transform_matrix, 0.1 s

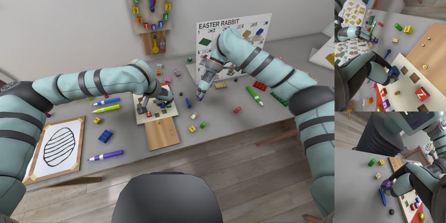R 502 -147 847, 0 0 -100, -78 63 0, 8, tips 13 24 104, 13 53 105, 5 37 53. L 472 19 833, 15 20 -97, -26 95 16, 8, tips 13 -26 104, 13 -55 105, 5 -38 52. Base. Head 0 45. Camera 207 -1 1235, 50 0 -87, 0 -100 0
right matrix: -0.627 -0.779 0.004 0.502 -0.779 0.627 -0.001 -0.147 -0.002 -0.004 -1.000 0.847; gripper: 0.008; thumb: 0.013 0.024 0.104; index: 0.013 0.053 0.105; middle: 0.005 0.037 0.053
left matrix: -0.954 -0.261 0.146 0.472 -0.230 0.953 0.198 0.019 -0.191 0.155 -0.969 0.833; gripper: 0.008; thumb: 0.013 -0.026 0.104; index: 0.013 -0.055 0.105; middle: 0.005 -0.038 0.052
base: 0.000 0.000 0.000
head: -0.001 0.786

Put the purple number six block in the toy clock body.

right gripper: 0.000; thumb: 0.014 0.035 0.101; index: 0.014 0.043 0.102; middle: 0.005 0.037 0.054
left matrix: -0.960 -0.238 0.149 0.468 -0.206 0.958 0.200 0.011 -0.190 0.161 -0.968 0.810; gripper: 0.000; thumb: 0.013 -0.035 0.101; index: 0.014 -0.046 0.103; middle: 0.005 -0.038 0.053
head: -0.003 0.786
